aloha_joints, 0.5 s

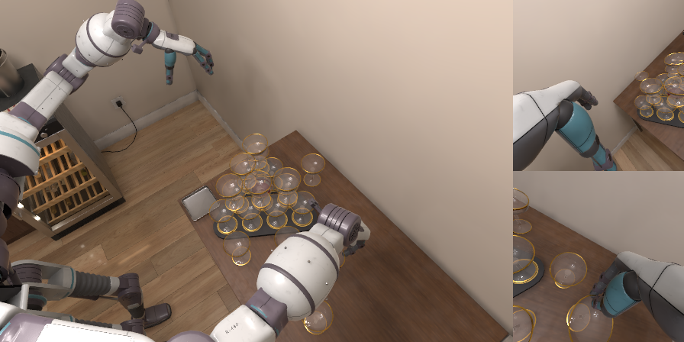R joints 107 31 -98 65 -100 61 -152, 907 -193 125, -27 -6 -96, 95 15 -28, 0, tips 22 47 153, 33 62 155, 5 63 154. L joints 62 71 -13 118 70 -91 31, 620 445 406, 0 0 -100, -100 0 0, 119, tips 21 13 152, 30 -130 154, 6 -130 154. Torso joints 494. Camera 645 -530 1123, 8 58 -81, 95 -29 -11
[1.080, 1.246, -0.225, 2.062, 1.214, -1.593, 0.534, 1.00, 0.021, 0.013, 0.152, 0.030, -0.130, 0.154, 0.006, -0.130, 0.154, 1.863, 0.544, -1.706, 1.128, -1.738, 1.066, -2.655, 0.00, 0.022, 0.047, 0.153, 0.033, 0.062, 0.155, 0.005, 0.063, 0.154, 0.494]

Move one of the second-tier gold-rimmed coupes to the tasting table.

[1.080, 1.246, -0.225, 2.062, 1.214, -1.593, 0.534, 1.00, 0.021, 0.013, 0.152, 0.030, -0.130, 0.154, 0.006, -0.130, 0.154, 1.843, 0.548, -1.717, 1.147, -1.782, 1.022, -2.611, 0.00, 0.027, 0.074, 0.141, 0.029, 0.045, 0.147, 0.007, 0.054, 0.149, 0.494]
